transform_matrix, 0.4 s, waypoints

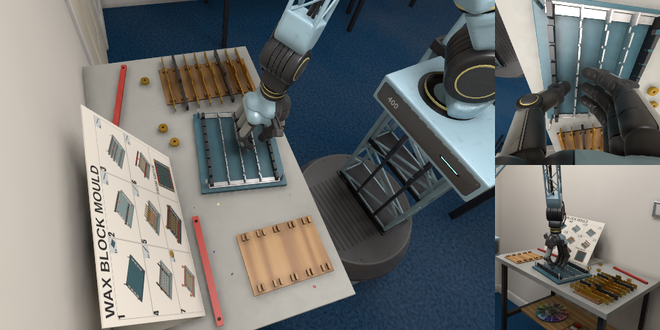R 491 -186 859, 9 -3 -100, 95 -29 10, 17, tips 0 -24 176, 30 16 178, 0 17 179, -30 17 178. Camera 836 243 1610, -32 -40 -86, -88 46 11
matrix: 0.289 0.953 0.094 0.491 0.957 -0.287 -0.031 -0.186 -0.002 0.098 -0.995 0.859; gripper: 0.017; thumb: 0.000 -0.024 0.176; index: 0.030 0.016 0.178; middle: 0.000 0.017 0.179; ring: -0.030 0.017 0.178

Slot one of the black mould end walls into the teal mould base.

matrix: 0.259 0.963 0.082 0.483 0.966 -0.258 -0.018 -0.255 0.004 0.084 -0.996 0.892; gripper: 0.012; thumb: 0.000 -0.019 0.175; index: 0.030 0.017 0.178; ring: -0.030 0.016 0.177
